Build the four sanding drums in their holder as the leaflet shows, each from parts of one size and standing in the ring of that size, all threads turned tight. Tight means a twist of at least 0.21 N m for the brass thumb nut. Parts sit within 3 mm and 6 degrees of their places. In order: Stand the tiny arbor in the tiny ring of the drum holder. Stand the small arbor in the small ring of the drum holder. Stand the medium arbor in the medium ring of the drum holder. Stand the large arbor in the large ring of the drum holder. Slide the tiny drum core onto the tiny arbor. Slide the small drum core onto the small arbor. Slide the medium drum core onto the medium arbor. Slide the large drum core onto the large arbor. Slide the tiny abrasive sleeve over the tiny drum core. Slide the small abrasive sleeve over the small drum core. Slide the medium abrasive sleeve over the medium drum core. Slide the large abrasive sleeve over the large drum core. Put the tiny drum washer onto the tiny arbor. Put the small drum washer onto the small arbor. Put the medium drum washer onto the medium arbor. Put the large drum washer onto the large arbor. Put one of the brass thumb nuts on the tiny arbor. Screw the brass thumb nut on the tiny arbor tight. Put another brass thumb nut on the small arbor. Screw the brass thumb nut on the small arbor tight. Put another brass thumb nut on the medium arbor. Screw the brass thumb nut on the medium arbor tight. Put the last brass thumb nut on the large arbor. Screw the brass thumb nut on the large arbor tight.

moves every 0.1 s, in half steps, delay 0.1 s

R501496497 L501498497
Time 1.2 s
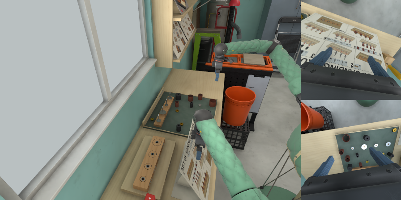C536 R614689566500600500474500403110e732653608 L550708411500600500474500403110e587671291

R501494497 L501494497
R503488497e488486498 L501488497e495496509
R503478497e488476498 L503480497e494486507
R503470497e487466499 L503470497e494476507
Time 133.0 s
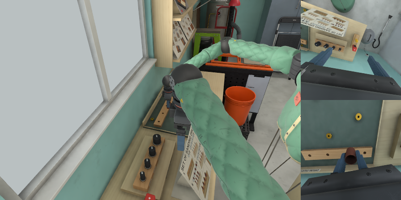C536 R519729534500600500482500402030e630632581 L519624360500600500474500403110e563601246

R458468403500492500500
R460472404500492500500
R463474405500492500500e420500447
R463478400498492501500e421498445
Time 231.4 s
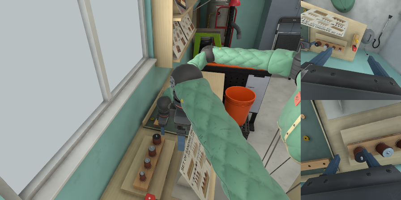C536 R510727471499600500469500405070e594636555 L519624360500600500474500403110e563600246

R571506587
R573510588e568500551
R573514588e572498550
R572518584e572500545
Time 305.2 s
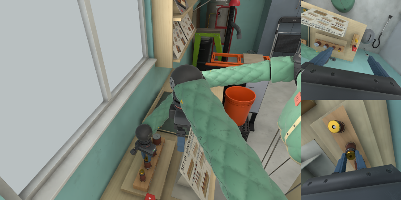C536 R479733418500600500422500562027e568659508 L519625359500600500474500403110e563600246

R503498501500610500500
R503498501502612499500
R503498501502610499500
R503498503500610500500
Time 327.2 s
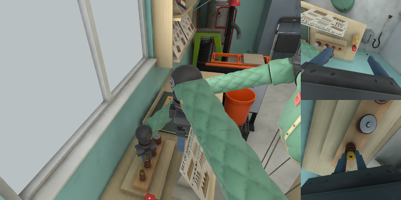C536 R479734418500600500592500539027e572672505 L519625360500600500474500403110e563600246

R503496501500530500500
R503496501500522500500
hold
R503496503500504500500
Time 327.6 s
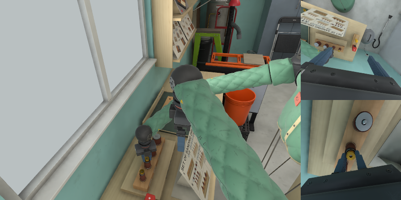C536 R479734418500600500596500527027e573673505 L519625359500600500474500403110e563600246

hold
hold
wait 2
R503496501500510500500
R503496501500518500500
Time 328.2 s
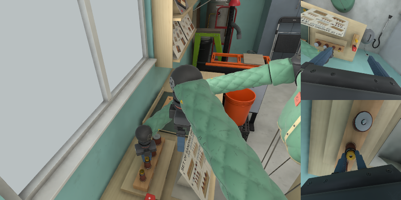C536 R479734418500600500597500526027e573673505 L519625359500600500474500403110e563600246

R503496501500514500500
hold
hold
R504496500500512500500
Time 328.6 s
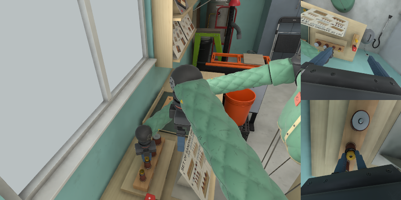C536 R479734418501600500598499518027e573674505 L519625360500600500474500403110e563600246

R504496500500520500500
R503496501500514500500
R503496503
hold
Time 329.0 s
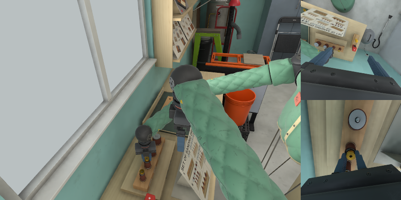C536 R479734418501600500600499509027e573674504 L519625359500600500474500403110e563600246

hold
R503496503500510500500
R503496501500518500500
R503496501500512500500
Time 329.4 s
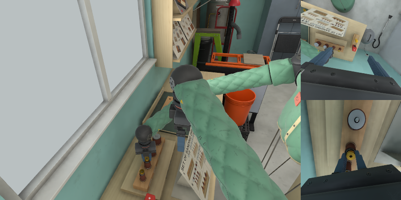C536 R479734418500600500600500507027e573675505 L519625359500600500474500403110e563600246

hold
hold
R503496501500512500500
R503496501500520500500
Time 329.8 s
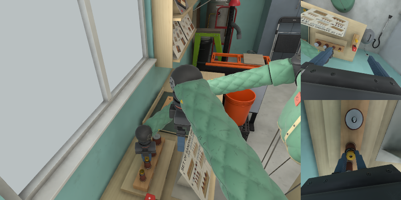C536 R479734418500600500600500500026e573675504 L519625359500600500474500403110e563600246

R503496501500514500500
hold
hold
R503496501498512501500
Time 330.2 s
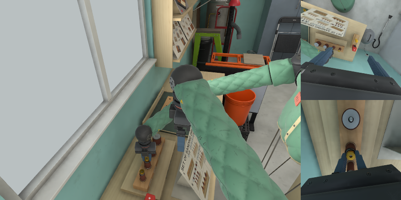C536 R479734418501600500600499492027e573676504 L519625359500600500474500403110e563600246

R503496501498520501500
R503496503500516500500
hold
hold
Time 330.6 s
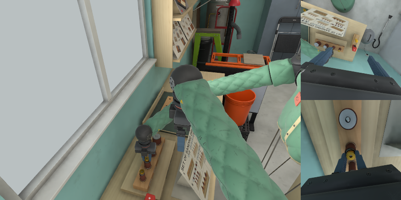C536 R479734418500600499599500483027e574676504 L519625359500600500474500403110e563600246

R504496500500502500510
hold
hold
hold
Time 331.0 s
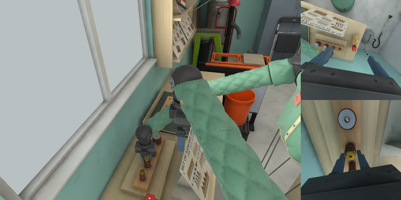C536 R480734418500600499598500482037e574676504 L519625359500600500474500403110e563600246

R503496501500494500500
R501496502500462500500
R501496502500426500500
R503496503500412500500
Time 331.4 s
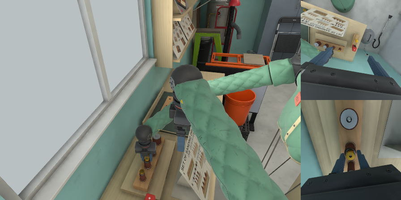C536 R480734418501600500600499495037e573675504 L519625359500600500474500403110e563600246

R503496503501414502463
R503494503501446502500
hold
hold
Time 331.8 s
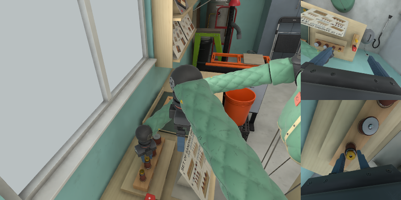C536 R479734418500600500587500549037e572670506 L519625359500600500474500403110e563600246

hold
hold
hold
R503498501498508501500
R503498501498518501500
